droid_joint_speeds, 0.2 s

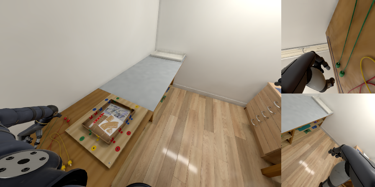R joints -1 128 26 112 113 -65 37, 460 -309 1279, 0 0 -100, 100 0 0, 96, tips 15 -12 123, 21 106 124, 4 106 125, -13 107 122, -28 104 102. L joints 44 86 -91 64 74 -98 84, 117 701 854, -68 -40 -61, 50 -86 0, 13, tips 15 -27 124, 15 -68 126, 6 -44 74, -10 -40 66, -21 -39 59. Torso joints 723. Base. Head 20 40. Camera 130 29 1445, 72 26 -64, 34 -94 0

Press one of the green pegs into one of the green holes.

[0.00, 0.00, 0.00, 0.00, 0.00, 0.00, 0.00, 0.00, 0.000, 0.000, 0.000, 0.000, 0.000, 0.000, 0.000, 0.000, 0.000, 0.000, 0.000, 0.000, 0.000, 0.000, 0.000, -0.09, -0.07, -0.04, -0.01, 0.03, 0.11, 0.06, 0.86, 0.000, 0.000, 0.000, 0.000, 0.000, 0.000, 0.000, 0.000, 0.000, 0.000, 0.000, 0.000, 0.000, 0.000, 0.000, 0.000, 0.000, 0.000, 0.00, 0.00, 0.00]
